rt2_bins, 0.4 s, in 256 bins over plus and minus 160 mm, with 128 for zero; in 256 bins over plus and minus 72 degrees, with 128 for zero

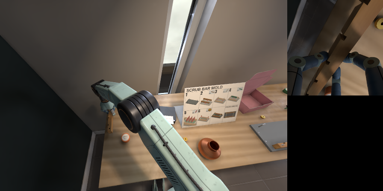R 417 509 78, 0 -1 -100, 29 -96 1, 27, tips 0 -23 147, 17 12 145, -16 12 145. Base. Head 8 50. Camera 49 221 746, 64 9 -77, 14 -99 0

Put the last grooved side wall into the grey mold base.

0 119 98 177 128 128 171 234 128 128 128 128 128 128 127 127 128 128 128 128 128 128
